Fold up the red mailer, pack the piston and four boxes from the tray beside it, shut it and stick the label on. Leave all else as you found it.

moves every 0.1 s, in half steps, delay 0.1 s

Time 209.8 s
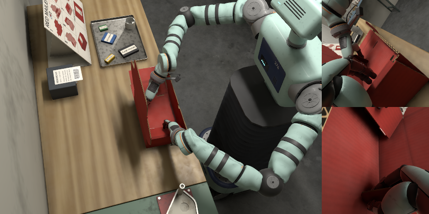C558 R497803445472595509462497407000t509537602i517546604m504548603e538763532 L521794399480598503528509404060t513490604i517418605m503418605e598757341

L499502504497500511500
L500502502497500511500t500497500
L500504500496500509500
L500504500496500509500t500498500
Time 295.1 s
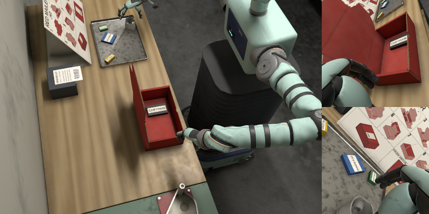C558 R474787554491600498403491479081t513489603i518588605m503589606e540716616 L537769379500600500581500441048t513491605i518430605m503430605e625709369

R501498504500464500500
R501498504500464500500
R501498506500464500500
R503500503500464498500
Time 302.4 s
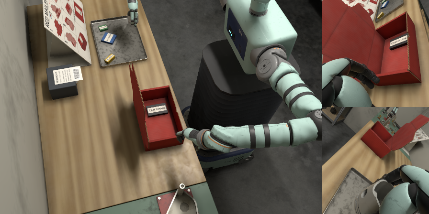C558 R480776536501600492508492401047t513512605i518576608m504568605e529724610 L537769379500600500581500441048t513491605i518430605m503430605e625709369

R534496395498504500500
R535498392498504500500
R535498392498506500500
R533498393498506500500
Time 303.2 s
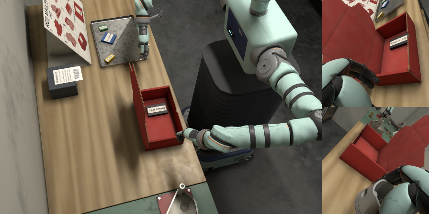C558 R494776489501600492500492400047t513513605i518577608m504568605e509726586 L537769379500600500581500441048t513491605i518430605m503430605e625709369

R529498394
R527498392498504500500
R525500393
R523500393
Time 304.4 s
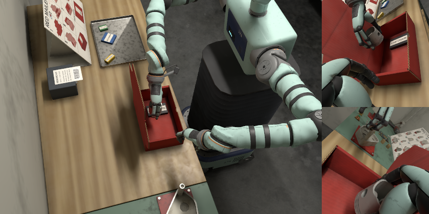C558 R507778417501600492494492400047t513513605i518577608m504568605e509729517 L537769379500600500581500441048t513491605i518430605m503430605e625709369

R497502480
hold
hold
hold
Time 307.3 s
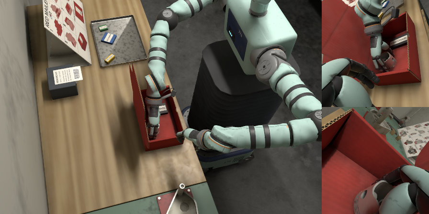C558 R507802410500600491494491401049t512510605i518575608m503568606e516745508 L537769379500600500581500441048t513491605i518430605m503430605e625709369

R503432503t500498500m500503500
R512414507t500487500i500506499m500512500
R516406517t500482499i500509498m500517499
R514412540500502500500t500482498i500510497m500517499
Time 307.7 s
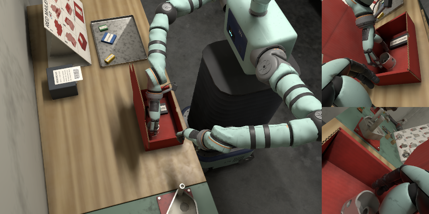C558 R507790411499600491494491401056t512507605i518577608m503573606e514736510 L537769379500600500581500441048t513491605i518430605m503430605e625709369

R507432568i500508498m500510499e468440561
R496462592502502500500
R485484605i500505499
R480496610501502498500
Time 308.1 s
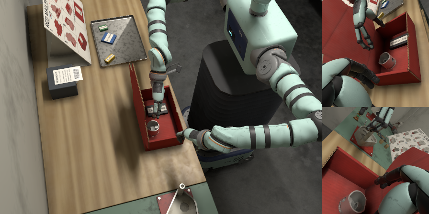C558 R508776424498600491492491401081t512490603i518586605m503589605e507723524 L537769379500600500581500441048t513491605i518430605m503430605e625709369

R480498610501504498500
R482498610504504499500
R482500610
R477498609503504497500
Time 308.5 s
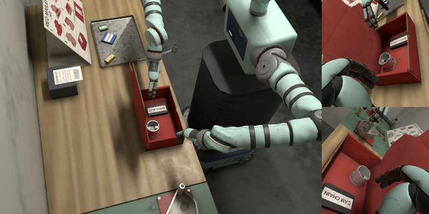C558 R504776447498600491490491401081t512489603i518589604m503589605e502721547 L537769379500600500581500441048t513491605i518430605m503430605e625709369

R475498607503504497500
R466500605504504499500
R457502603504506499500e521494585
R450500599504508499500
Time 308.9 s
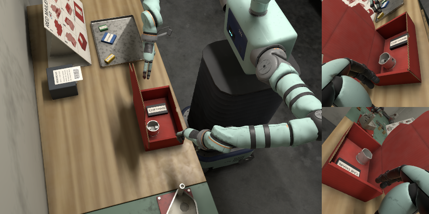C558 R498775470499600493487493401081t512489603i518589604m503589605e504721569 L537769379500600500581500441048t513491605i518430605m503430605e625709369

R442500592504508499500
R435500588504508499500
R433500587503508497500
R432500585504508499500
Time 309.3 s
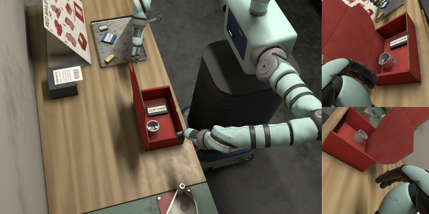C558 R485776491499600495481495402081t512489603i518589604m503589605e510721585 L537769379500600500581500441048t513491605i518430605m503430605e625709369

R432502585504510499500
R432500585504510499500
R432500583504510501500
R432502583504510501500
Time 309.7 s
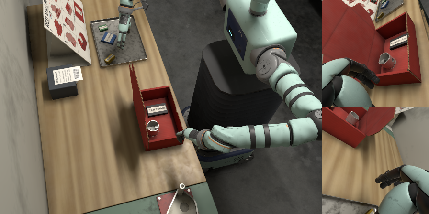C558 R469776509500600497474497403081t512489603i518589604m503589605e514723593 L537769379500600500581500441048t513491605i518430605m503430605e625709369

R434508582504508499500e501508504
R440528574502506500500
R449548562502506501500
R465554544
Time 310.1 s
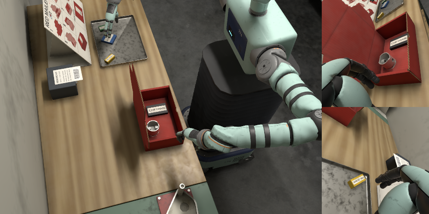C558 R455780527501600499468499405081t512489603i518589604m503589605e515726596 L537769379500600500581500441048t513491605i518430605m503430605e625709369

R481548525
R493526512
R500506502
hold
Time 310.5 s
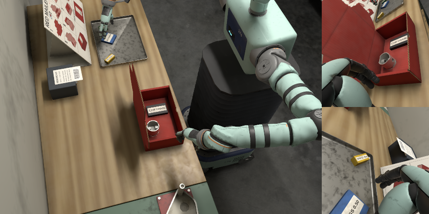C558 R449790533500600500467500406081t512489603i518589604m503589605e514731595 L537769379500600500581500441048t513491605i518430605m503430605e625709369

hold
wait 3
R502498500
hold
R502496500
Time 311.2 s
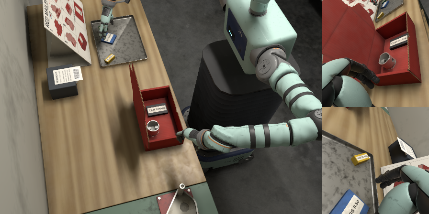C558 R449790533500600500467500406081t512489603i518589604m503589605e514732595 L537769379500600500581500441048t513491605i518430605m503430605e625709369

hold
hold
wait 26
R503520505500498500500t500504501i500496501
R502540510500494500500i500497501m500496500
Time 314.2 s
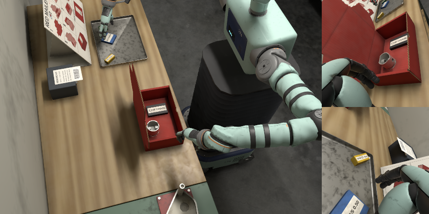C558 R449791533500600500467500406081t512489603i518589604m503590605e514732595 L537769379500600500581500441048t513491605i518430605m503430605e625709369

R502544508
R503542503
R502530501
R502516501
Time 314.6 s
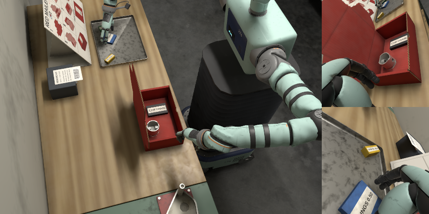C558 R449801534500600500469500405080t512493604i518586605m503586605e514737594 L537769379500600500581500441048t513491605i518430605m503430605e625709369

R502508500
R502500500
hold
hold
Rt500504500i500496500m500497500
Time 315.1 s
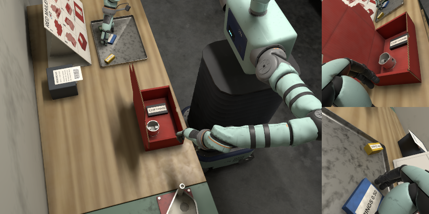C558 R449803534500600500469500405080t512493604i518586605m503586605e514739594 L537769379500600500581500441048t513491605i518430605m503430605e625709369

Rt500506500i500494500m500495500
Rt500506500m500495500
Rt500505500i500495500m500495500
Rt500506500i500495500m500495500
Rt500506500i500495500m500495500
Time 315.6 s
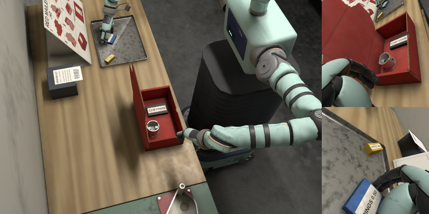C558 R449803534500600500469500405066t513500604i518579605m503580605e514739594 L537769379500600500581500441048t513491605i518430605m503430605e625709369

Rt500506500i500495500m500495500
Rt500506500i500495500m500495500
Rt500505500i500495500m500495500
Rt500500501i500499500m500495500
Rt500507500i500496500m500498500
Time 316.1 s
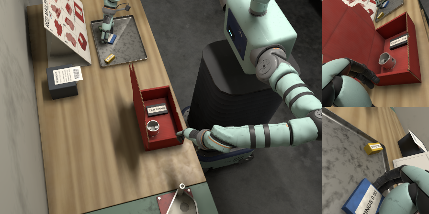C558 R449803534500600500469500405055t513506604i518573605m503574605e514739594 L537769379500600500581500441048t513491605i518430605m503430605e625709369

Rt501516499i500491500m500497500
Rt501523497i500487499m500495499
hold
Ri500486499m500492499
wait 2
R502472501e498482499
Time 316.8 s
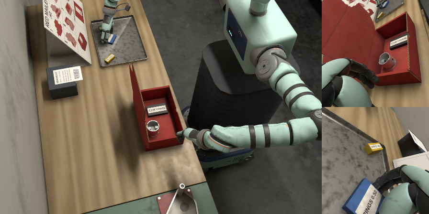C558 R449803534500600500469500405052t512508605i518572605m503573605e514739594 L537769379500600500581500441048t513491605i518430605m503430605e625709369

R502442501
R502418501
R505402497
R520404481500496500500
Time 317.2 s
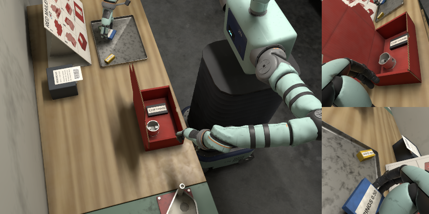C558 R449792534499600500469500405052t512508605i518572605m503573605e514733595 L537769379500600500581500441048t513491605i518430605m503430605e625709369

R536420460500490500500
R551452440500486498500
R564482425500484498500e492482485
R569494419500482500500
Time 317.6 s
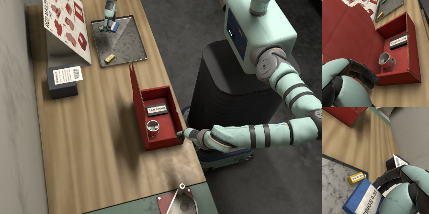C558 R458776523500600500477500403052t512508605i518572605m503573605e515724595 L537769379500600500581500441048t513491605i518430605m503430605e625709369

R569496419500482500500
R569498419500482498500
R569498419498482499500
R571498419498482500500
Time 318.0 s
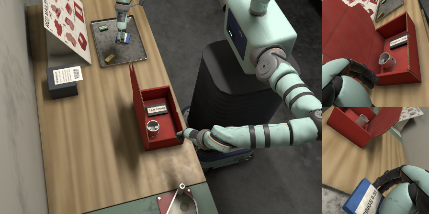C558 R471775507500600501489501401052t512508605i518572605m503573605e512723590 L537769379500600500581500441048t513491605i518430605m503430605e625709369

R571498419500482500500
R569498419500482498500e477494448
R567498420498482499500
R564498418498484500500
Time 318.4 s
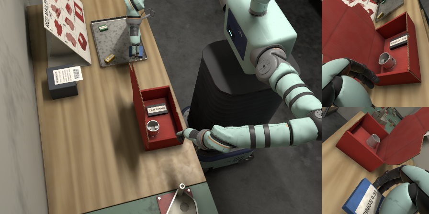C558 R486776489500600500502500400052t512508605i518572605m503573605e507722580 L537769379500600500581500441048t513491605i518430605m503430605e625709369

R561498415500486500500
R557498412500488500500
R552498411498490500500
R547498408498492500500e492500409
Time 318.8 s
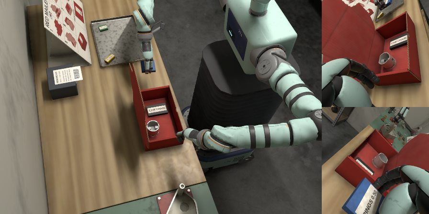C558 R499776470500600501514501401052t512508605i518572605m503573605e503722564 L537769379500600500581500441048t513491605i518430605m503430605e625709369

R543498405498492500500e499500403
R541498406498492500500e505506402
R541498406498494500500e512508404
R541500406498494500500e519512403
